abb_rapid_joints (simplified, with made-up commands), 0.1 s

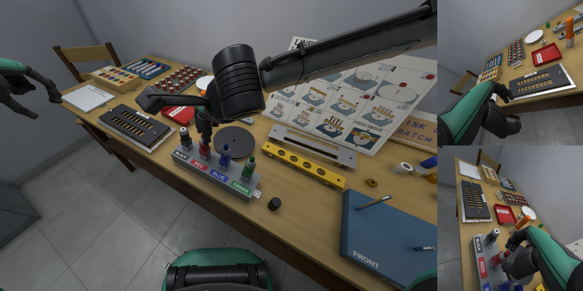R joints 133 30 -110 128 69 -64 96, 426 26 151, 1 10 -100, 98 22 3, 28, tips 15 26 125, 23 69 125, 6 69 125, -10 41 64, -22 39 57. L joints 117 94 -89 108 92 -69 4, 486 425 205, 0 -1 -100, -98 19 0, 47, tips 15 -15 124, 23 -77 125, 6 -78 125, -10 -40 66, -21 -39 59. Torso joints 189. Base. Camera 167 -2 428, 63 -2 -78, -3 -100 1
T_ROB_R: MoveAbsJ [133.2,30.4,-110.1,128.5,68.8,-63.7,95.6], v10, fine, tool0;
T_ROB_R: g_MoveTo 27.6;
T_ROB_R: Set_thumb [15.0,26.2,124.7];
T_ROB_R: Set_index [23.5,68.6,125.2];
T_ROB_R: Set_middle [6.4,69.2,125.2];
T_ROB_R: Set_ring [-9.8,40.7,63.8];
T_ROB_R: Set_little [-21.8,39.3,57.2];
T_ROB_L: MoveAbsJ [116.8,93.8,-88.7,108.2,92.4,-69.3,4.0], v10, fine, tool0;
T_ROB_L: g_MoveTo 46.9;
T_ROB_L: Set_thumb [15.5,-15.4,124.4];
T_ROB_L: Set_index [23.5,-77.2,125.1];
T_ROB_L: Set_middle [6.1,-77.5,125.3];
T_ROB_L: Set_ring [-9.8,-40.4,66.1];
T_ROB_L: Set_little [-21.2,-39.2,59.3];
Set_torso [188.8];
Set_base [0.0,0.0,0.0];

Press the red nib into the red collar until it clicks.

T_ROB_R: MoveAbsJ [135.2,28.2,-109.7,125.9,73.4,-64.9,92.5], v150, fine, tool0;
T_ROB_R: g_MoveTo 26.0;
T_ROB_R: Set_thumb [15.0,25.9,124.3];
T_ROB_R: Set_index [23.2,67.4,125.2];
T_ROB_R: Set_middle [6.4,67.8,125.4];
T_ROB_R: Set_ring [-9.8,40.7,65.5];
T_ROB_R: Set_little [-21.2,39.4,58.0];
T_ROB_L: MoveAbsJ [116.7,93.9,-88.8,108.2,92.4,-69.1,4.0], v10, fine, tool0;
T_ROB_L: g_MoveTo 47.2;
T_ROB_L: Set_thumb [15.3,-15.1,124.3];
T_ROB_L: Set_index [23.4,-77.0,125.0];
T_ROB_L: Set_middle [6.1,-77.6,125.2];
T_ROB_L: Set_little [-21.4,-39.6,59.0];
Set_torso [189.8];
